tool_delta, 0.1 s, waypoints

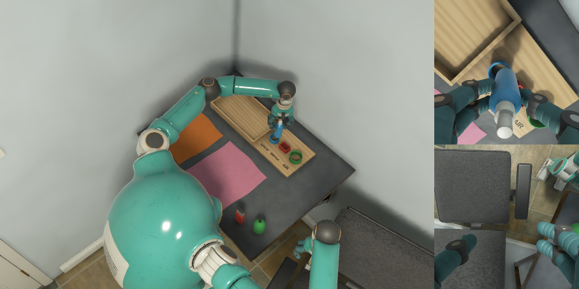R 288 1323 422, 0 100 -1, -86 0 51, 69, tips 0 -44 145, 12 43 146, -12 43 146. L 247 1427 1038, 0 100 0, 100 0 -8, 25, tips 0 21 146, 12 -20 146, -12 -21 146. Base. Camera 1550, -1 83 55, 100 2 0

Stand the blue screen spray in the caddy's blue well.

R500499500500500500501t500499500i500501500m500501500 L499490515500500502485t500487495i500510496m500511496 B500500500
